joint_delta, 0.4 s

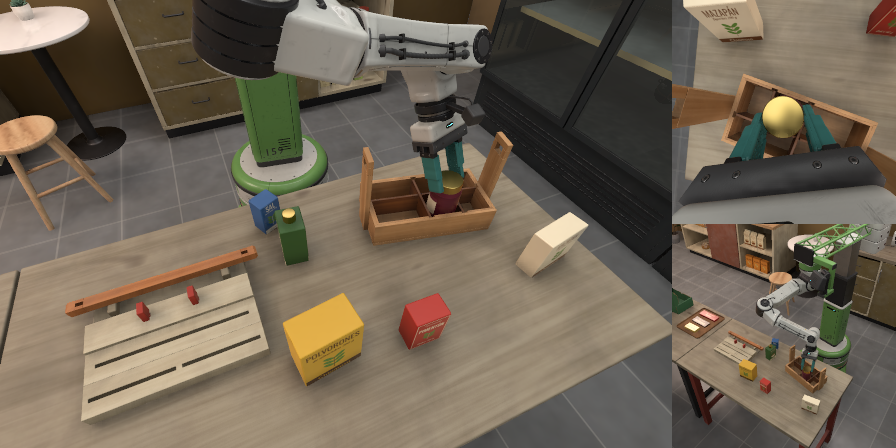R joints 10 86 -110 119 -130 74 91, 654 290 117, 38 19 -91, 45 -89 0, 52. Torso joints 501. Base. Camera 1107 -31 571, -64 15 -75, 23 97 -1

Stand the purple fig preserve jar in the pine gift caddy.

R497487485490481491504490
